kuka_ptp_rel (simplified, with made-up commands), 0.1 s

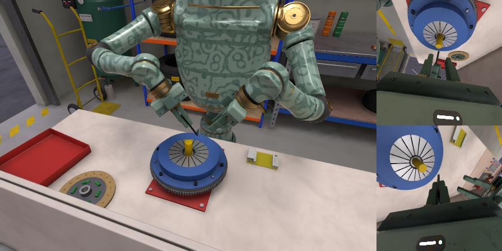R joints 69 38 -75 113 104 -71 58, 406 -20 236, 0 62 -79, -52 68 53, 6. L joints 38 27 -31 117 112 -117 6, 401 70 247, 0 -61 -79, 100 -2 1, 30. Torso joints 402. Base. Camera 925 170 642, -75 -27 -60, -33 94 -1

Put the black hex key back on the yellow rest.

R: PTP_REL {A1 -1.74, A2 -0.45, A3 0.71, A4 -0.68, A5 -0.55, A6 3.63, A7 4.59}
R: GRIP(0.0)
